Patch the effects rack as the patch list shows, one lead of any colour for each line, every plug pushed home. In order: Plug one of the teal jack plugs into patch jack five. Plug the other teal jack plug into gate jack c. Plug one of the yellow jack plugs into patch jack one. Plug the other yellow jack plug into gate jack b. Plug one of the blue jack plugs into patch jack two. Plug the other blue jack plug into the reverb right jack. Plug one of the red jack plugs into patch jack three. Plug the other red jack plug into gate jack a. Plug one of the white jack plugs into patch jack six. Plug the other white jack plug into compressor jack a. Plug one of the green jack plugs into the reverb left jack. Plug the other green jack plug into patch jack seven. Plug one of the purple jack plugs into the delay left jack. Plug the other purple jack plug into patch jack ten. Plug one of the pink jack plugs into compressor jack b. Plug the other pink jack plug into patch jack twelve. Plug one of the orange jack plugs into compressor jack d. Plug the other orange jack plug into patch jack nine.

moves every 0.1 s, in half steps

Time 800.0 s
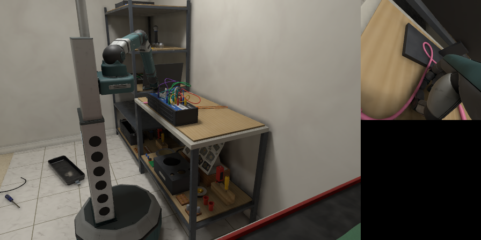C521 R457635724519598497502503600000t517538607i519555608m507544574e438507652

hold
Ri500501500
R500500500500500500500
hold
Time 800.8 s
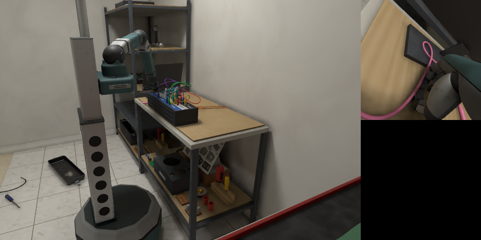C521 R456635724519598497502503600000t517538606i519555607m507544574e437507652

hold
hold
hold
hold
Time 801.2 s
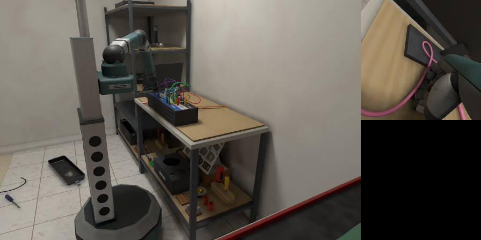C521 R456635724519598497502503600000t517538606i519556608m507544574e437507652

hold
Ri499501501
hold
hold
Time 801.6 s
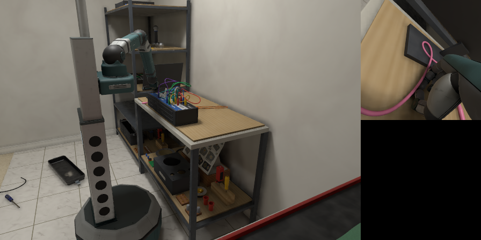C521 R456635724519598497502503600000t517538606i519556608m507544574e437507652

hold
hold
hold
hold
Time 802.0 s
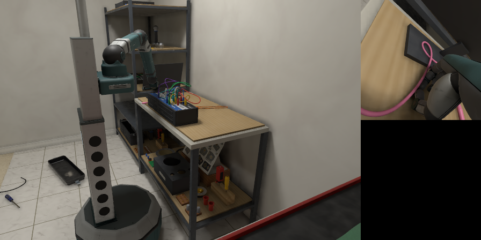C521 R456635724519598497502503600000t517538606i519556608m507544574e437507652

Ri500501501
hold
hold
hold
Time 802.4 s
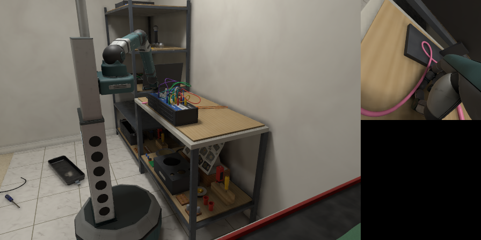C521 R456635724519598497502503600000t517538606i519556608m507544574e437507652

hold
hold
hold
Ri499501501
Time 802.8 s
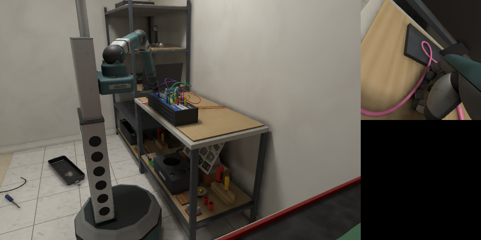C521 R456635724519598497502503600000t517538606i519556608m507544574e437507652

hold
hold
hold
hold
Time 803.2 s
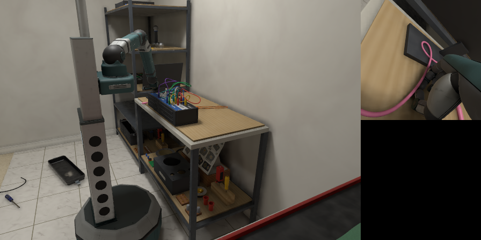C521 R456635724519598497502503600000t517538606i519556608m507544574e437507652

hold
hold
Ri500501500
hold
